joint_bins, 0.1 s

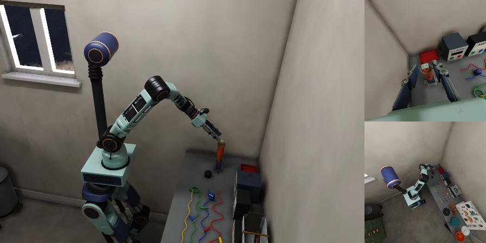R joints 0 35 54 115 -101 58 -61, 562 277 257, 77 -6 -63, -7 -100 0, 45. Torso joints 383. Base. Camera 473 -1111 1186, -8 85 -52, 99 12 4

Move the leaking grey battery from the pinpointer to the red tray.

127 129 127 128 127 130 130 84 128 128 128 128
